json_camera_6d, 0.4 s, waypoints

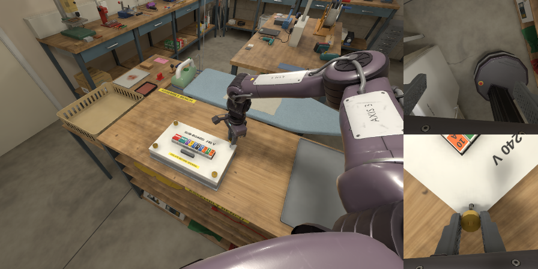R 136 23 787, 0 66 75, -34 -71 62, 24. L -512 200 324, 0 66 75, 84 -41 36, 110. Base. Head -21 49. Camera 1597, 0 -66 -75
{"right": {"position": [0.136, 0.023, 0.787], "rotation": [-0.942, 0.252, -0.223, -0.336, -0.709, 0.620], "gripper": 0.024}, "left": {"position": [-0.512, 0.200, 0.324], "rotation": [-0.547, -0.630, 0.551, 0.837, -0.412, 0.360], "gripper": 0.110}, "base": [0.000, 0.000, 0.000], "head": [-0.359, 0.850]}

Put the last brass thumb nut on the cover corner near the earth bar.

{"right": {"position": [0.135, 0.028, 0.793], "rotation": [-0.886, 0.349, -0.304, -0.463, -0.669, 0.582], "gripper": 0.000}, "left": {"position": [-0.513, 0.200, 0.324], "rotation": [-0.547, -0.631, 0.550, 0.837, -0.412, 0.360], "gripper": 0.110}, "base": [0.000, 0.000, 0.000], "head": [-0.359, 0.850]}
